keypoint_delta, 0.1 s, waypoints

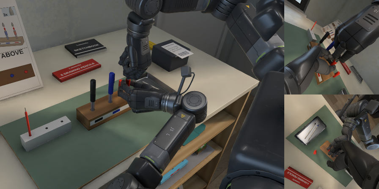R 0 427 699, -52 76 39, 61 65 -46, 19, tips 15 30 124, 24 64 125, 6 64 125, -10 40 66, -21 39 60. L 13 482 689, -48 21 85, 87 0 49, 9, tips 14 -35 125, 23 -58 125, 5 -59 125, -11 -43 56, -22 -42 51. Base. Camera 1376, 7 60 80, 99 -12 0

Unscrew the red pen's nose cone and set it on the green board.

R510503520468498444484503460t500500500i499501500m502505501r500500500l500500500 L500501499493499497507499506t502481493i498510496m501508497r500500500l501501501 B500499500
